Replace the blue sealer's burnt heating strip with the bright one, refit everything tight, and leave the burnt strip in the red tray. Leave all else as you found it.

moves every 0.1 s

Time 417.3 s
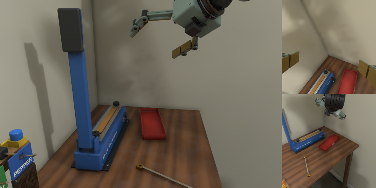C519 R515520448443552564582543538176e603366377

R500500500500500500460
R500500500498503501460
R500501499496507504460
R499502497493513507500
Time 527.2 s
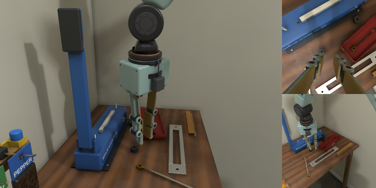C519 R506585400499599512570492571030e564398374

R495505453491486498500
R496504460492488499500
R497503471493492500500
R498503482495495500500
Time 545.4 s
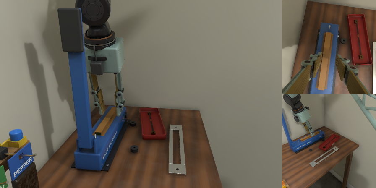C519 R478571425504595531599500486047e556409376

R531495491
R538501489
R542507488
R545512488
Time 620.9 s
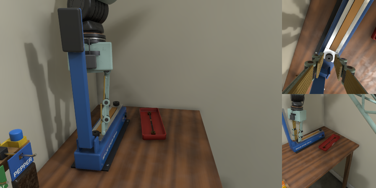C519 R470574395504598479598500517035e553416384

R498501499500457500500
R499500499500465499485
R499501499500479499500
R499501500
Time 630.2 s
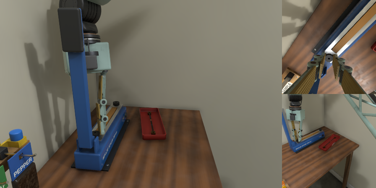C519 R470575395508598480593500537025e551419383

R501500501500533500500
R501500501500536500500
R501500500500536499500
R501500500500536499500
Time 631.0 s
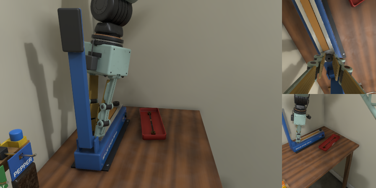C519 R471575395485597484580503440025e560406383

R501500498498537499500
R501500498498534498500
R501500499498532499500
R500500499498529499500
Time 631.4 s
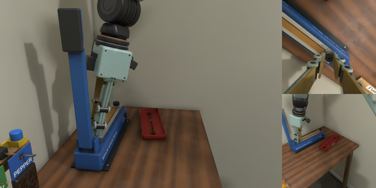C519 R471575394478597493540502408026e562401378

R501500499499526499500
R500500499499518498500
hold
hold
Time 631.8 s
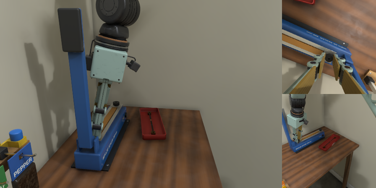C519 R471575394478597498515502401025e562401375

R501500499499500500510
hold
R501499500
hold
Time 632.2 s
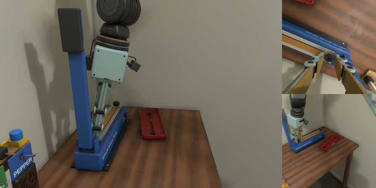C519 R472575394478597497515501401036e562401375

hold
R499501500500493500500
R499500501500482500500
R500500502500474500500
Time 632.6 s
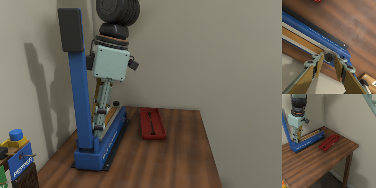C519 R471575394479598494533501405036e562401377

R500500501499470500500
R499501500499469500500
R499501501500466500500
R499500502500463500500
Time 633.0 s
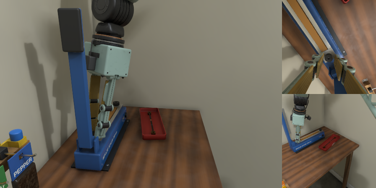C519 R471575394484598486569501428036e561405382

R498500502499463500500
R499501501499467499500
R499500500500475500474
R499500499500488500500
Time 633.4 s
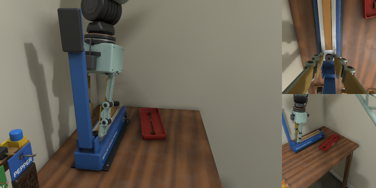C519 R471575395493598479596500471035e557410385

R500500500500497500500
R500500500
hold
hold
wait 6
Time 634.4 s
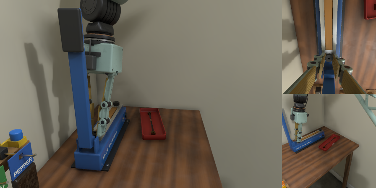C519 R471575395494598479596500472025e557411385

R501499501500509500500
R501499501500518500500
R501499500500526500500
R501499499500531499500
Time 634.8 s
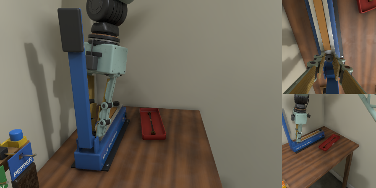C519 R471575395487597481587502451026e559407384

R501499499499533499500
R501499499499531499500
R500499499499526498500
R500499499499520498500
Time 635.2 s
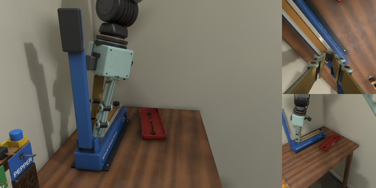C519 R471575394480597488557502418024e562403381

R500499500499512499500
hold
hold
R500499500499502499511
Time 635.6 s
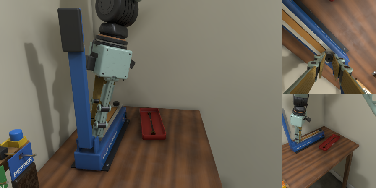C519 R471575394480597490549501413024e562403380

hold
hold
hold
hold
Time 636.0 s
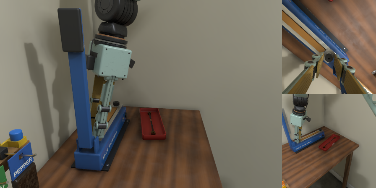C519 R471574394480598490548500412035e562403380

hold
hold
hold
R500498500
R500495500
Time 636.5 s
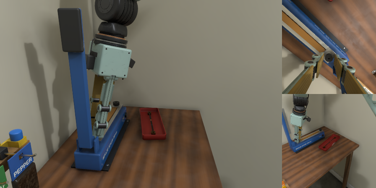C519 R471574394480597489548500412035e562402380

R500492500
R500490501
R501489507501501499500
R502489515501502499500
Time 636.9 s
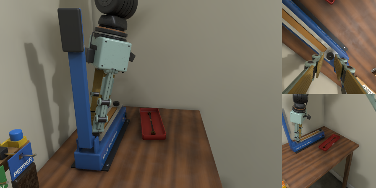C519 R472570396481598490547501412035e564400380

R504490527500504497500
R505492538500505496500
R505494544501506495500
R506495547502506495500
